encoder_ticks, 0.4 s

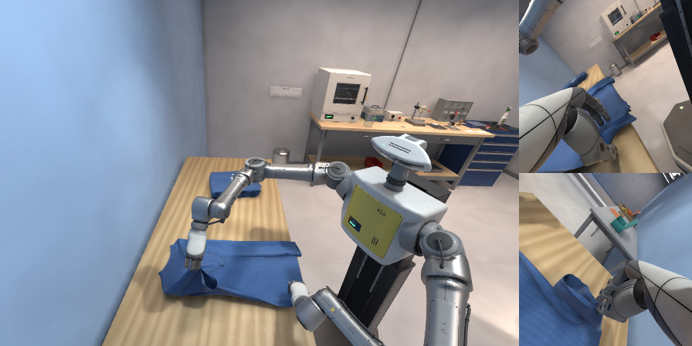R joints 68 55 -65 88 89 -50 -28, 764 -208 178, 19 -8 -98, 37 93 0, 0, tips 17 44 135, 26 57 136, 6 53 136, -11 51 131. L joints 57 48 -83 123 92 -35 -42, 397 -1 26, -10 -22 -97, 37 90 -24, 44, tips 14 -21 134, 25 -81 135, 6 -81 136, -11 -81 132. Torso joints 739. Base. Camera 854 423 963, -41 -76 -50, -90 44 7
2827,2670,1314,3047,3066,1477,1726,0,17,44,135,26,57,136,6,53,136,-11,51,131,2693,2590,1108,3453,3099,1648,1575,44,14,-21,134,25,-81,135,6,-81,136,-11,-81,132,739,0,0,2048

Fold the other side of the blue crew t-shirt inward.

2827,2669,1314,3047,3066,1477,1726,0,19,60,129,23,45,132,6,45,132,-11,52,132,2688,2587,1105,3449,3094,1650,1572,43,14,-21,134,25,-80,135,6,-80,135,-11,-80,132,739,0,0,2048
